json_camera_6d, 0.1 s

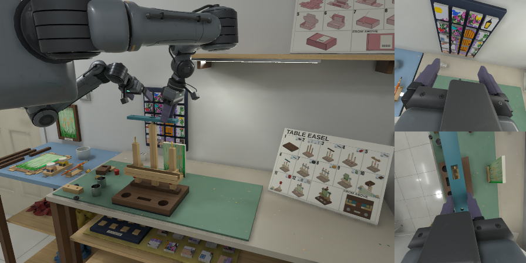R -120 -54 1035, -32 87 38, 34 -27 90, 33. L -271 -164 1272, 27 36 89, 94 10 -33, 94. Base. Camera 605, 0 -96 -29
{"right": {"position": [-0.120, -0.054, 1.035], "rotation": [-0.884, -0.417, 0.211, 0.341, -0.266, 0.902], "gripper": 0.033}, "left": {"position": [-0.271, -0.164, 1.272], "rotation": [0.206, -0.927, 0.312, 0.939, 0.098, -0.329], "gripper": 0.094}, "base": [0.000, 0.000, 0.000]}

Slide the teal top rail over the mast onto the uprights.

{"right": {"position": [-0.120, -0.052, 1.033], "rotation": [-0.877, -0.431, 0.213, 0.349, -0.266, 0.898], "gripper": 0.000}, "left": {"position": [-0.270, -0.164, 1.272], "rotation": [0.206, -0.927, 0.312, 0.939, 0.098, -0.329], "gripper": 0.094}, "base": [0.000, 0.000, 0.000]}
